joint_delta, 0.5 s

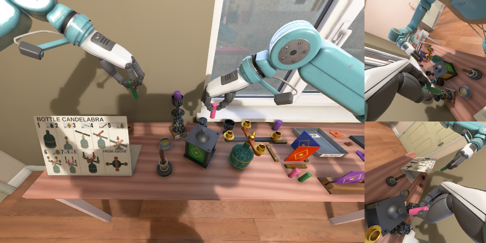R joints 99 43 -63 110 89 -73 -22, 527 -108 313, 36 -5 -93, 14 99 0, 9, tips 15 35 124, 21 58 126, 4 59 125. L joints 117 46 -76 90 119 -76 -55, 542 153 384, 34 -6 -94, 15 99 0, 9, tips 14 -32 125, 20 -55 126, 4 -57 125. Torso joints 208. Base. Head 0 42. Camera 195 -1 547, 74 0 -67, 0 -100 0

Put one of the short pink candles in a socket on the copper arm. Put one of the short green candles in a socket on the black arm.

R501498499499499499501491t503519493i499487495m500494497 L499501500499501500498491t504481494i499514494m500506497 B472409500
